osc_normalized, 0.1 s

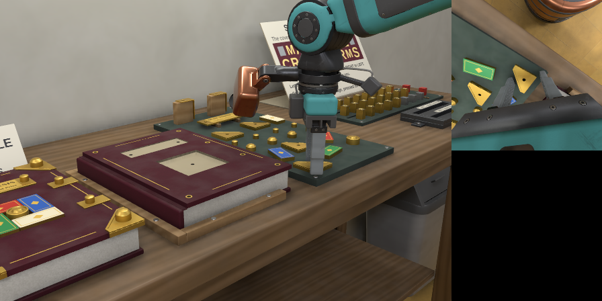R 558 38 17, 0 1 -100, -69 72 0, 53. Base. Camera 78 704 315, 68 -65 -32, -69 -72 -1

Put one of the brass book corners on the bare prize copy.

[0.000, 0.000, 0.000, 0.000, 0.000, 0.000, 0.33, 0.000, 0.000, 0.000]
